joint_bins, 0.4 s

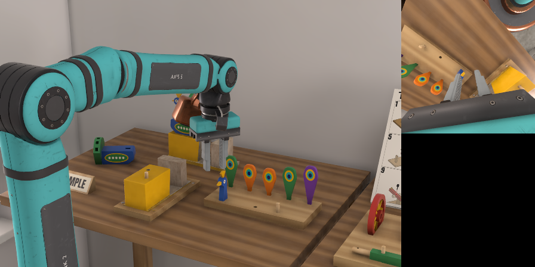R joints 15 -7 110 1 77 -57, 560 -129 136, 1 2 -100, -67 74 1, 30. Base. Camera -848 -605 745, 89 32 -34, 34 -94 -1

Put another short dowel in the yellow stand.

158 146 120 127 120 83 70 128 128 128
